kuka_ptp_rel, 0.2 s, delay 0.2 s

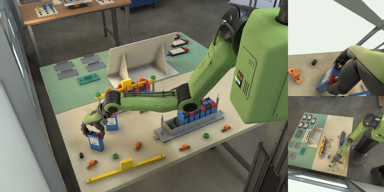R joints 15 16 80 -62 26, 570 -314 88, 0 1 -100, 90 -43 0, 51, tips 15 14 124, 24 80 125, 6 80 125, -10 41 63. Torso joints 867. Base. Camera 405 492 879, -6 -80 -60, -99 10 -4

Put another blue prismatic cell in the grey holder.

PTP_REL {A1 -0.10, A2 0.14, A3 1.31, A4 -1.19, A5 0.07}
GRIP(35.0)
SET_thumb({thumb_x 0.1, thumb_y 1.3, thumb_z -1.1})
SET_index({index_x -0.4, index_y -1.1, index_z -0.5})
SET_middle({middle_x 0.0, middle_y -1.2, middle_z -0.6})
SET_ring({ring_x 0.0, ring_y 0.0, ring_z -1.5})
